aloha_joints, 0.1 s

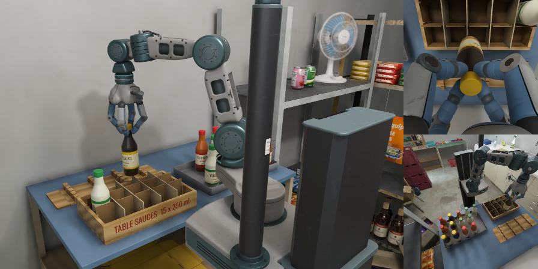R joints 17 -53 9 89 2 82 -12, 515 161 267, 0 -1 -100, 70 72 -1, 19, tips 0 -19 154, 19 0 155, 0 19 155, -19 0 155. Torso joints 589. Base. Camera -470 641 613, 73 -60 -32, -63 -78 1
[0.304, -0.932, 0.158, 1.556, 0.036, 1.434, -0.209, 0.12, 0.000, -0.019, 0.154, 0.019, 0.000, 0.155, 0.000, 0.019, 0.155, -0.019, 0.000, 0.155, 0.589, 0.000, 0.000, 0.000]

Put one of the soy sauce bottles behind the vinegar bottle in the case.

[0.198, -0.919, 0.210, 1.485, 0.011, 1.448, -0.093, 0.02, 0.000, 0.003, 0.140, -0.017, 0.000, 0.128, 0.000, -0.018, 0.127, 0.017, 0.000, 0.128, 0.589, 0.000, 0.000, 0.000]
